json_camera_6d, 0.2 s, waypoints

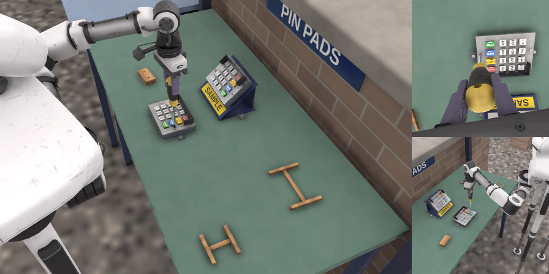R -99 -148 1103, -1 68 73, -54 -62 57, 31. Base. Camera 913, 1 -68 -73
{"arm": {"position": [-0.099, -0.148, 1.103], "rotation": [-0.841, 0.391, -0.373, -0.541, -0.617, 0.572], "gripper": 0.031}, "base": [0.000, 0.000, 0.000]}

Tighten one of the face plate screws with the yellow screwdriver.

{"arm": {"position": [-0.100, -0.149, 1.103], "rotation": [-0.443, 0.654, -0.613, -0.897, -0.327, 0.299], "gripper": 0.021}, "base": [0.000, 0.000, 0.000]}
